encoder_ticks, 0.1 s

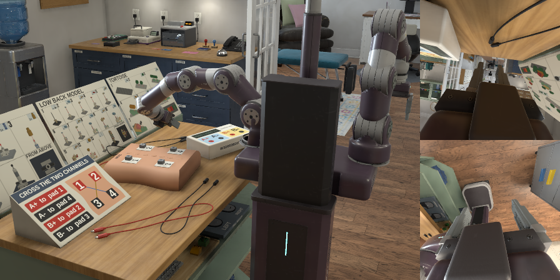R joints 8 0 4 121 0 55 -8, 345 -227 1054, 0 0 -100, 0 -100 0, 94. L joints 80 50 35 42 -121 -70 -123, 325 666 901, 79 -16 -59, 21 98 1, 30. Torso joints 665. Base. Camera -1510 -311 1600, 86 37 -35, 40 -92 0
2139,2049,2090,3426,2049,2676,1956,94,2962,2614,2450,2529,675,1247,644,30,665,0,0,2048

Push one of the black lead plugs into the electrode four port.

2140,2049,2090,3426,2049,2676,1956,94,2961,2657,2453,2508,685,1264,616,30,666,0,0,2048
